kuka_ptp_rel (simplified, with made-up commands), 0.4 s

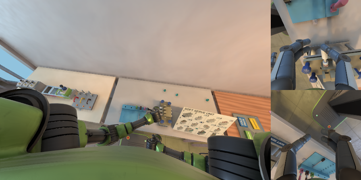R joints -81 -36 106 -32 -96 -50, 150 -150 75, 0 0 -100, -70 71 -1, 26, tips 0 -22 145, 12 21 147, -12 21 146. L joints -57 2 86 -30 -60 -129, 364 -124 129, 0 0 -100, 97 -25 0, 27, tips 0 22 145, 12 -23 146, -12 -23 146. Torso joints 838. Base. Camera 98 13 1022, 50 8 -86, 16 -99 0

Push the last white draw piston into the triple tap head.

L: PTP_REL {A1 -0.70, A2 1.26, A3 -1.45, A4 -0.37, A5 -0.19, A6 0.81}
L: GRIP(31.6)
L: SET_thumb({thumb_x 0.0, thumb_y 2.5, thumb_z 0.0})
